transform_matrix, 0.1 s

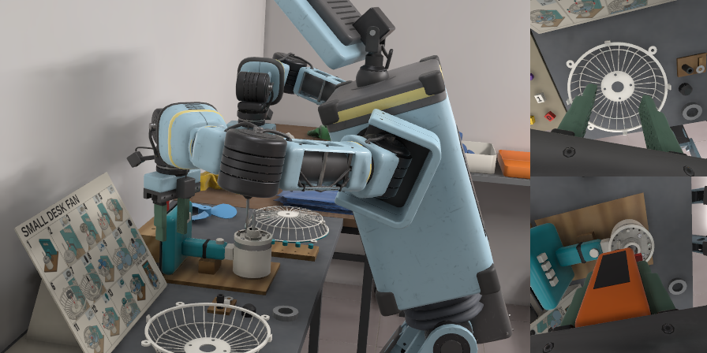R 364 -94 258, 0 -1 -100, -100 0 0, 42. L 432 292 231, 0 0 -100, -43 -90 0, 48. Base. Camera -2 1669 734, 18 -95 -26, -98 -19 5
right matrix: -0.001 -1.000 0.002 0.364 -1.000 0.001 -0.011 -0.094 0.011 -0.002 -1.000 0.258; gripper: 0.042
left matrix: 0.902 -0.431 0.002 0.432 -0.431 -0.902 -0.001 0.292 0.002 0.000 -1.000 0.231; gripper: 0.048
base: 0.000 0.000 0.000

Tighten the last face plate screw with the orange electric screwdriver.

right matrix: 0.000 -1.000 0.001 0.364 -1.000 0.000 -0.012 -0.095 0.012 -0.001 -1.000 0.251; gripper: 0.025
left matrix: 0.902 -0.431 0.002 0.433 -0.431 -0.902 -0.001 0.292 0.003 0.000 -1.000 0.232
